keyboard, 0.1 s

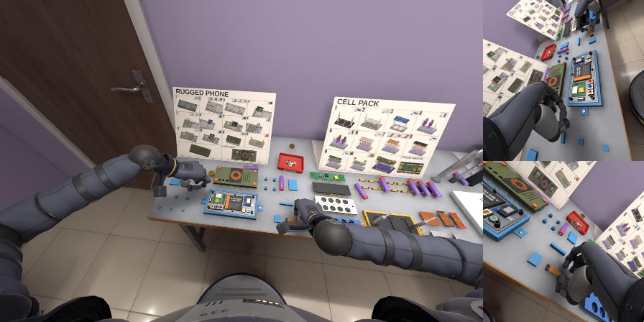R 193 581 229, 0 100 5, 8 -5 100, 4, tips 18 33 106, 18 61 108, 6 43 74, -10 40 66, -22 39 59. L -154 536 325, 1 100 0, -92 0 -39, 0, tips 17 -39 106, 19 -51 108, 6 -43 68, -10 -41 60, -21 -40 55. Base. Head 0 50. Camera 1379, 0 76 65, 100 0 0

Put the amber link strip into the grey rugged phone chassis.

R> f4 x1
